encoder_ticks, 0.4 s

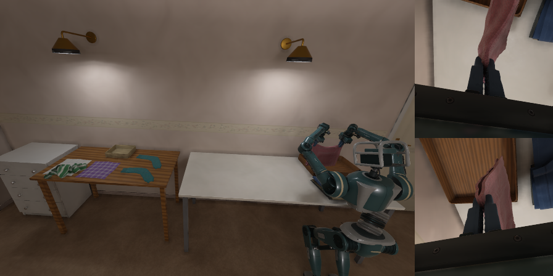R joints 133 22 -103 72 -67 94 -42, 523 -114 1127, 30 0 -95, -95 -1 -30, 5. L joints 122 23 -85 72 100 -104 -39, 525 122 1122, 29 0 -96, -96 -1 -29, 5. Torso joints 260. Base. Camera -968 1090 1790, 92 3 -40, 4 -100 3
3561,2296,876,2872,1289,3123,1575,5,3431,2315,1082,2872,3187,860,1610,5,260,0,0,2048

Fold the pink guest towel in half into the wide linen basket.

3562,2297,876,2874,1287,3121,1577,0,3432,2316,1082,2874,3185,862,1610,0,260,1,-3,2048
